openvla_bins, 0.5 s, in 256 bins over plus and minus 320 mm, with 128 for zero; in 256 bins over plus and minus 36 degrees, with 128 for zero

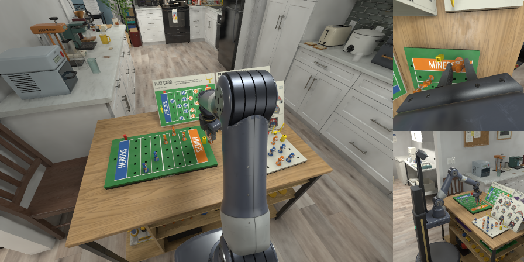R 73 23 799, 12 66 74, 54 58 -61, 29. Base. Head -14 44. Camera 726, 0 -72 -69

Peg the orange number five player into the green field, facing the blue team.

87 142 137 131 170 164 0 128 128 128 128 128
